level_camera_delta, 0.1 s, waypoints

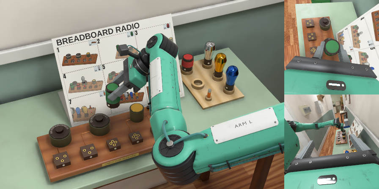R 593 622 1287, -85 7 -53, -52 9 85, 110. L -79 892 1000, -69 72 -4, -6 0 100, 41. Camera 1082, 1 67 74, 100 -1 0

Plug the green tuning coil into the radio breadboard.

R500500500500500500500 L453496457500464500488
